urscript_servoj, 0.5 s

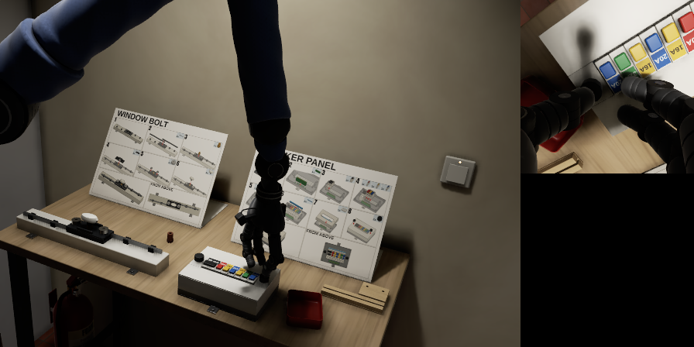R joints 4 135 -82 125 -9 10 69, 134 -790 107, 1 0 -100, 91 41 1, 23, tips 0 -24 177, 15 22 178, -15 21 178. Torso joints 758. Base. Camera -966 -582 829, 90 -15 -40, -12 -99 9
servoj([0.0733, 2.3548, -1.4333, 2.1820, -0.1644, 0.1707, 1.2123])
rq_move(217)
set_thumb([0.000, -0.024, 0.177])
set_index([0.015, 0.022, 0.178])
set_middle([-0.015, 0.021, 0.178])
set_torso([0.758])
set_base([0.000, 0.000, 0.0000])

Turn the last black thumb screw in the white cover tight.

servoj([-0.0257, 2.3703, -1.4586, 2.2072, -0.0441, 0.1525, 0.2637])
rq_move(218)
set_thumb([0.000, -0.023, 0.177])
set_middle([-0.015, 0.021, 0.179])
set_base([0.000, 0.000, 0.0004])
